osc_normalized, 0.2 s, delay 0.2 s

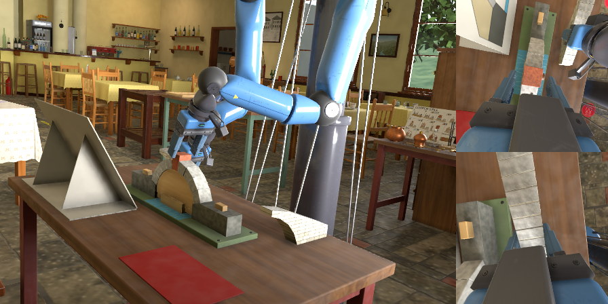R 301 -214 859, 1 -50 -87, -100 -5 2, 44. L 426 -42 979, 0 -46 -89, -100 0 0, 64. Base. Camera 1118 947 1227, -64 -74 -20, -77 64 8

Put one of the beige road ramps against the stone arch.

[0.065, 0.021, 0.179, 0.083, 0.108, 0.190, 0.40, -0.079, 0.163, 0.123, 0.033, 0.057, 0.143, -0.37, 0.000, 0.000, 0.000]
